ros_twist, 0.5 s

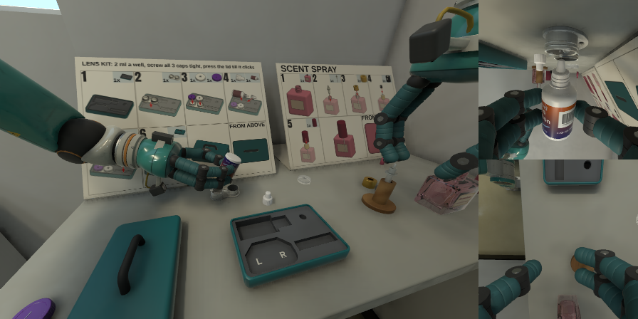R 313 -289 131, -1 0 -100, 100 6 -1, 32, tips 0 -25 145, 12 24 147, -12 24 147. L 464 -63 66, -13 -95 -27, 99 -14 0, 26, tips 0 22 145, 12 -21 146, -12 -21 146. Base. Head -14 26. Camera 194 -23 216, 87 -22 -44, -25 -97 0

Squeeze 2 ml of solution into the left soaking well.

right_twist: {linear: {x: 0.000, y: 0.000, z: 0.000}, angular: {x: 0.00, y: 0.00, z: 0.00}}
right_gripper: {position: 0.032}
right_thumb: {thumb_x: 0.000, thumb_y: 0.000, thumb_z: 0.000}
right_index: {index_x: 0.000, index_y: 0.000, index_z: 0.000}
right_middle: {middle_x: 0.000, middle_y: 0.000, middle_z: 0.000}
left_twist: {linear: {x: 0.000, y: 0.000, z: 0.000}, angular: {x: 0.00, y: 0.00, z: 0.00}}
left_gripper: {position: 0.011}
left_thumb: {thumb_x: 0.000, thumb_y: 0.000, thumb_z: 0.000}
left_index: {index_x: 0.000, index_y: 0.000, index_z: 0.000}
left_middle: {middle_x: 0.000, middle_y: 0.000, middle_z: 0.000}
cmd_vel: {linear: {x: 0.000, y: 0.000}, angular: {z: 0.000}}
head: {pan: 0.00, tilt: 0.00}
